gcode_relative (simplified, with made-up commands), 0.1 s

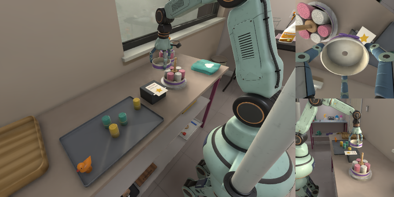R 514 -97 234, 8 0 -100, 6 100 0, 110, tips 0 -64 147, 55 31 147, -54 30 147. Base. Camera 9 504 595, 56 -52 -64, -71 -71 -5

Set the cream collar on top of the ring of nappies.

G91 G1 X1.1 Y-24.1 Z4.6 A0.2 B0.0 C-1.5 S95.4
